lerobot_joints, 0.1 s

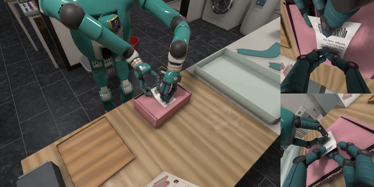R joints 116 14 -120 96 23 -64 -98, 556 111 902, 85 26 -45, -5 -82 -56, 14, tips 0 -11 143, 12 37 147, -12 2 145. L joints 72 41 -43 75 68 -79 -31, 623 139 890, 26 -25 -93, -27 91 -32, 0, tips 0 6 143, 12 -9 147, -12 -10 147. Torso joints 464. Base. Camera 1019 -163 1480, -61 25 -75, 40 92 -2
{"right_j1.pos": 116.1, "right_j2.pos": 14.2, "right_j3.pos": -119.5, "right_j4.pos": 96.3, "right_j5.pos": 22.7, "right_j6.pos": -64.5, "right_j7.pos": -98.3, "right_grip.pos": 11, "right_thumb_x.pos": 0.0, "right_thumb_y.pos": -11.5, "right_thumb_z.pos": 142.9, "right_index_x.pos": 11.5, "right_index_y.pos": 37.3, "right_index_z.pos": 146.8, "right_middle_x.pos": -11.5, "right_middle_y.pos": 2.3, "right_middle_z.pos": 145.0, "left_j1.pos": 72.1, "left_j2.pos": 41.2, "left_j3.pos": -43.5, "left_j4.pos": 75.5, "left_j5.pos": 67.8, "left_j6.pos": -79.3, "left_j7.pos": -31.3, "left_grip.pos": 0, "left_thumb_x.pos": 0.0, "left_thumb_y.pos": 5.7, "left_thumb_z.pos": 142.8, "left_index_x.pos": 11.5, "left_index_y.pos": -9.0, "left_index_z.pos": 146.7, "left_middle_x.pos": -11.5, "left_middle_y.pos": -9.5, "left_middle_z.pos": 146.7, "t1.pos": 464.2, "forward.pos": 0.0, "left.pos": 0.0, "turn_left.pos": 0.0}

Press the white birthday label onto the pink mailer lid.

{"right_j1.pos": 116.5, "right_j2.pos": 14.3, "right_j3.pos": -119.4, "right_j4.pos": 96.1, "right_j5.pos": 22.8, "right_j6.pos": -64.3, "right_j7.pos": -98.6, "right_grip.pos": 20, "right_thumb_x.pos": 0.0, "right_thumb_y.pos": -26.5, "right_thumb_z.pos": 145.9, "right_index_x.pos": 11.5, "right_index_y.pos": 37.4, "right_index_z.pos": 146.8, "right_middle_x.pos": -11.5, "right_middle_y.pos": -3.7, "right_middle_z.pos": 141.0, "left_j1.pos": 71.7, "left_j2.pos": 40.7, "left_j3.pos": -44.0, "left_j4.pos": 74.8, "left_j5.pos": 67.3, "left_j6.pos": -78.8, "left_j7.pos": -31.5, "left_grip.pos": 11, "left_thumb_x.pos": 0.0, "left_thumb_y.pos": 22.7, "left_thumb_z.pos": 149.7, "left_index_x.pos": 11.5, "left_index_y.pos": -9.1, "left_index_z.pos": 147.1, "left_middle_x.pos": -11.5, "left_middle_y.pos": -9.1, "left_middle_z.pos": 146.8, "t1.pos": 463.1, "forward.pos": 0.2, "left.pos": 0.0, "turn_left.pos": 0.0}
